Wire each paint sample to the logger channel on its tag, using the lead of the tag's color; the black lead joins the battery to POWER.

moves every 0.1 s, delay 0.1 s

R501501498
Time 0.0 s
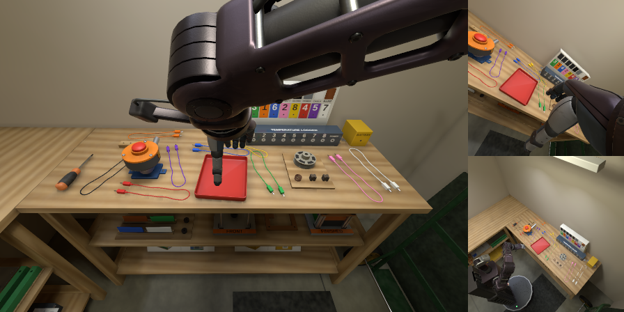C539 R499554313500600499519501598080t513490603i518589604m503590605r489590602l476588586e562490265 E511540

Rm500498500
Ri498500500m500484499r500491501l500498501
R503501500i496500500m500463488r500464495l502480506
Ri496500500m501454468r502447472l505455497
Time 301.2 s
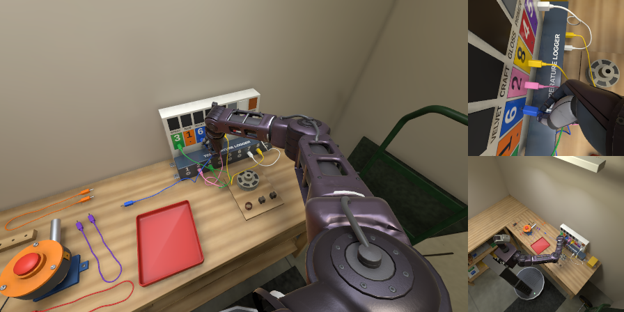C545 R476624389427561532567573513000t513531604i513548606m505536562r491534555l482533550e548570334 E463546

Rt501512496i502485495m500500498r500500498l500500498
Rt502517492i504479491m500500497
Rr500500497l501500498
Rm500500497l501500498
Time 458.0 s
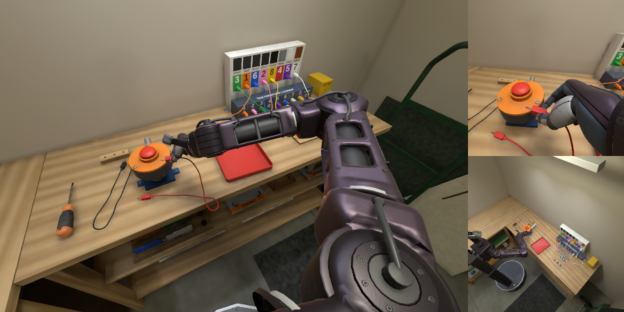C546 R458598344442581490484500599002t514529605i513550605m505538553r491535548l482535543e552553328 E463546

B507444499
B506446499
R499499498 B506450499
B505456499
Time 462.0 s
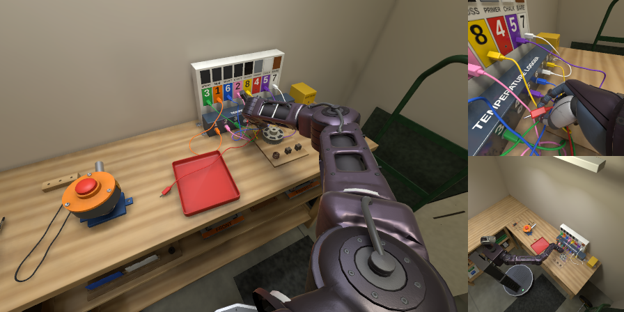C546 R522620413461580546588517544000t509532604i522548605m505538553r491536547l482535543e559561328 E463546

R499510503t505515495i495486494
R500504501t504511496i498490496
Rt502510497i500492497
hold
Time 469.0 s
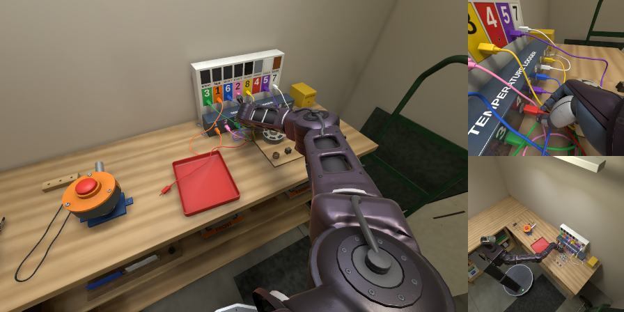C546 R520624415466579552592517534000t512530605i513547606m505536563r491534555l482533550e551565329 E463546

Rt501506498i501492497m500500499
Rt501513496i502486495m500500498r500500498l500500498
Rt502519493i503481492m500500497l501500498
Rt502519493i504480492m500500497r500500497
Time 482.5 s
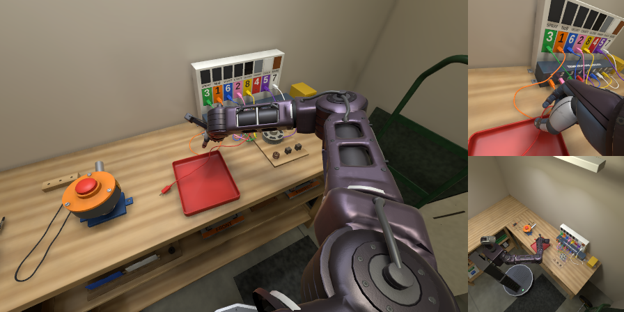C546 R478610372457590503524508597012t513522604i513557605m505536562r492534555l482533550e559553329 E463546

R477501470501474495500
R477501470502475495500
R477502469503475495500
R477505469504474495500e475497506
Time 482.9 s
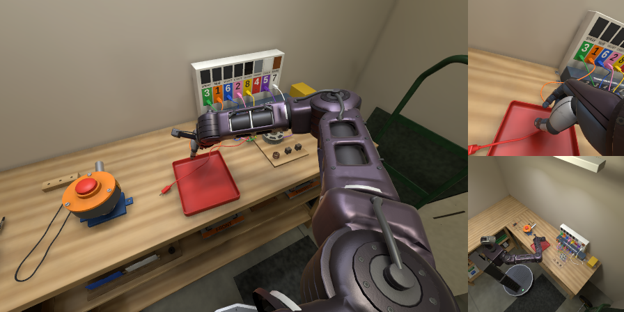C546 R468610359466594491488505599012t513522604i513557605m505536562r492534555l482533550e556553330 E463546

R477512469504474495500
R477518469504475496500
R482521474503480497500
R488520481503485498500
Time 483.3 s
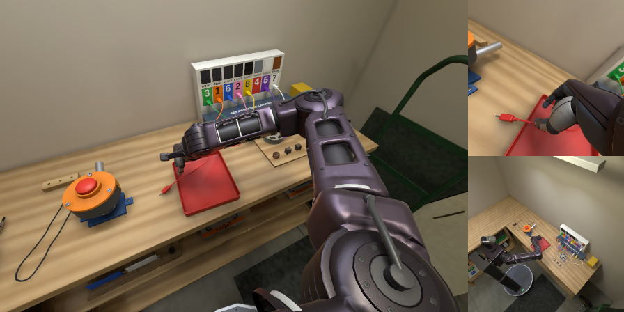C546 R458616346477596486454501589012t513522604i513557605m505536562r492534555l482533550e549553331 E463546

R494513489502491499500
hold
hold
hold
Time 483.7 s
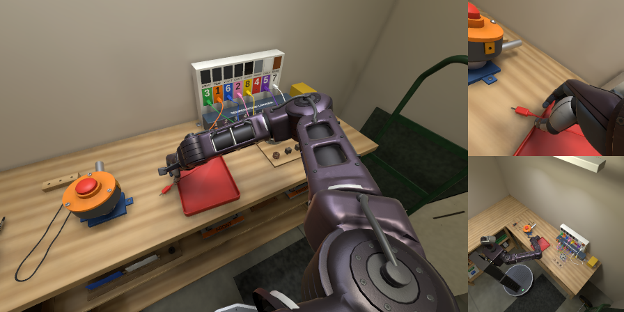C546 R456620342480597486445500583012t513522604i513557605m505536562r492534555l482533550e546556332 E463546

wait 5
R502501500
hold
hold
R502500500
R501501499
R497507496500498500500
R494514493500496500500
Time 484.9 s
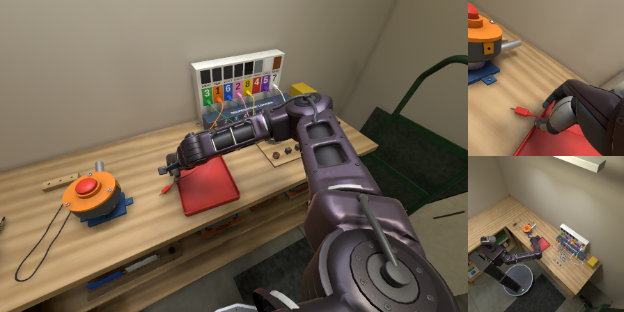C546 R455620342480597486445500583012t513522604i513557605m505536562r492534555l482533550e546556332 E463546

R492516492500496500500
R493515492
R494512493e478505501
R495510494e479506500
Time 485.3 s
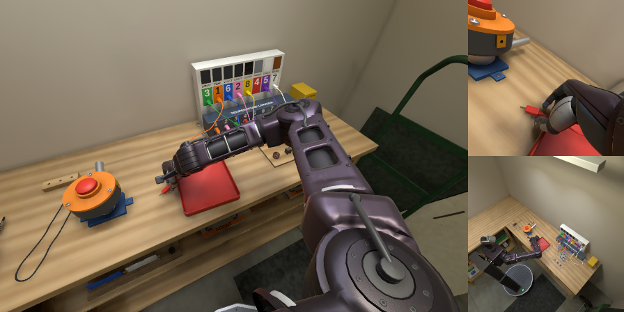C546 R452626339481597485441501581012t513522604i513557605m505536562r492534555l482533550e542559332 E463546

R497506496e484504500
hold
hold
hold
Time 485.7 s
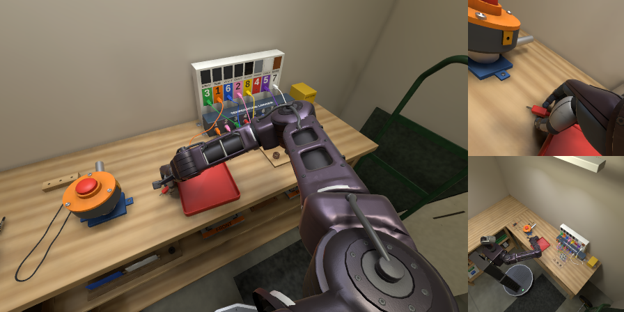C546 R450628338481597485441501581012t513522604i513557605m505536562r492534555l482533550e539561332 E463546

hold
Rt500504500i500495500
hold
Rt500504500i500494500
Rt500504500i501494500
Rt500504500i501494500
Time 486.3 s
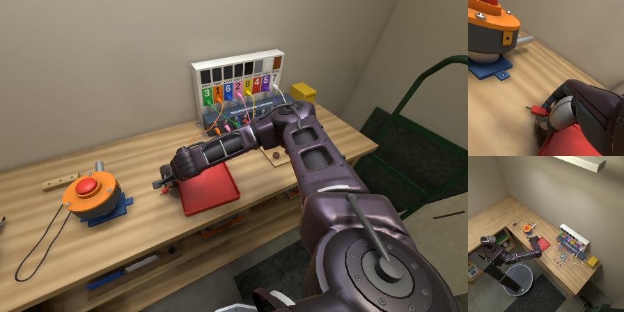C546 R450628338481597485441500581006t513526604i513552606m505536562r492534555l482533550e539561332 E463546

Rt500502500i501496500
Rt500504499i501495498
Rt501509497i502490496m500500498r500500498l501500498
Rt501512496i502488495m500500497
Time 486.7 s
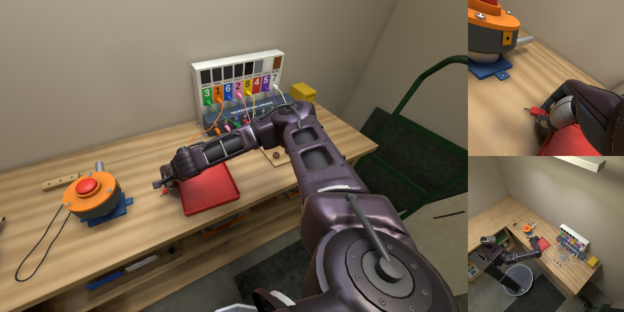C546 R450628338481597485441500581003t513527605i514549606m505536562r492534555l482533550e539561332 E463546

Rr500500497l501500498
Rt501513496i501488496m500500497l501500498
Rr500500498
Rm500500497r500500498l500500498
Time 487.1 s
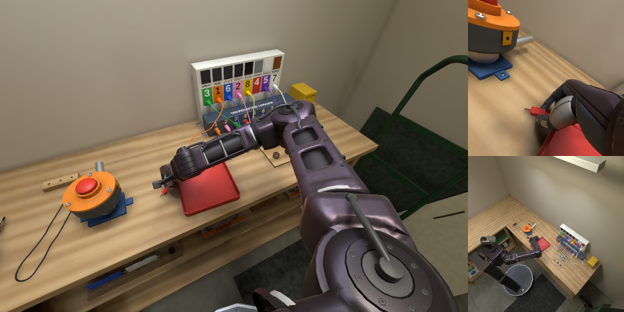C546 R450628338481597485441500581002t513528604i514548605m506537559r492534553l483533548e539561332 E463546

hold
Rm500500497r500500498l500500498
R502498500t502514495i503485494r500500498
R502488500t502518493i503481492m500500498r500500498l500501498
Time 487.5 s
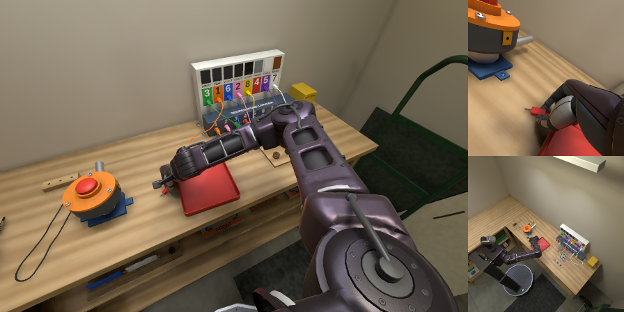C546 R450628338481597485441501581002t513528604i513549606m506537555r492533550l482533545e539561332 E463546

R502477499t502519493m500501498r500501498
R502467499i501480491
R502461499t505519493i499480490l500501499
R502457500t507518493r500501499e494475502
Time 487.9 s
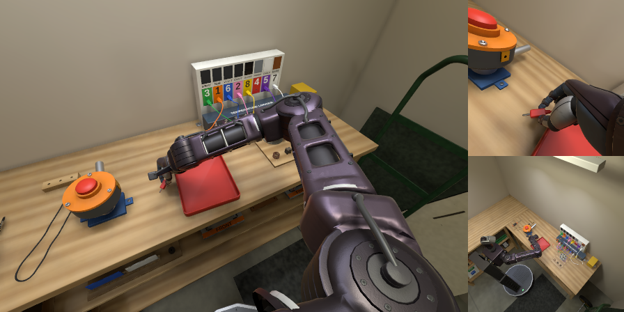C546 R450617338480597485441500581001t510529604i516548606m506538553r492534548l482534544e541556332 E463546

R502456500t508519493i502481491
R501461499
R502472499500499500500
R502484500t501520492r499501500
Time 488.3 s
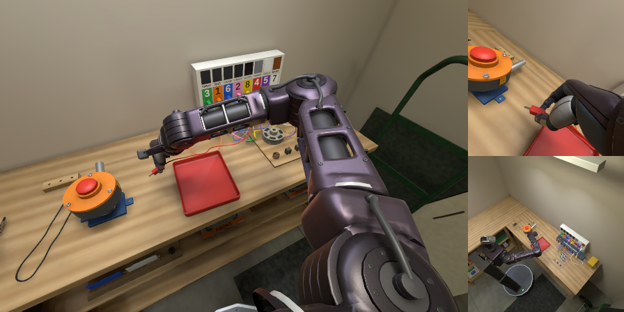C546 R450601338480597485441500581002t515528605i515548606m506538553r492535547l482535543e543547332 E463546

hold
hold
hold
hold
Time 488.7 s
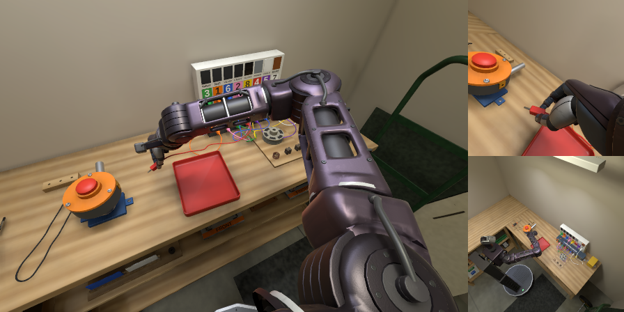C546 R450598338481597485441500580002t514528604i515548606m506538553r491536547l482535543e544545332 E463546

hold
B501498500
B507491500
B516479500
B525467500
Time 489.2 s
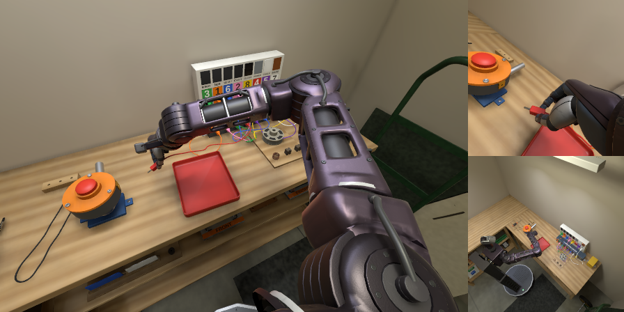C546 R450598339481597486440500580002t514528604i515548606m506538553r491536547l482535543e544545333 E463546

B530460500
B531457498
B528460499
B523469500
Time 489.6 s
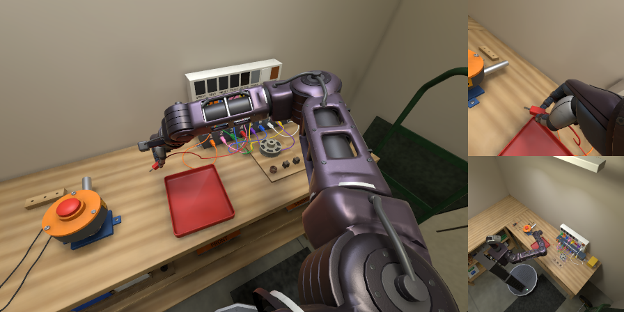C545 R451598342481597486440500580002t514528604i515548606m506538553r491536547l482535543e546546338 E463546

B515480500
R498499495501500500500
Rt503520492
hold
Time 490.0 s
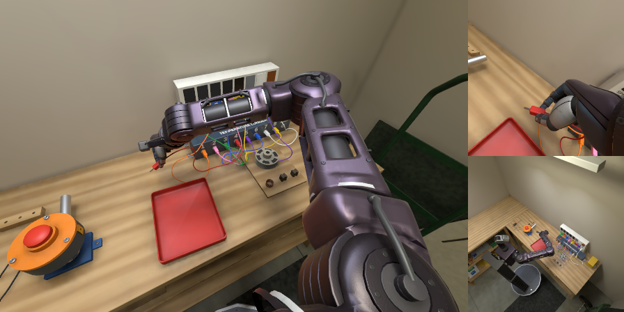C545 R451599341480597485441500580002t514528604i515548606m506538553r491536547l482535543e544546335 E463546

hold
hold
hold
hold
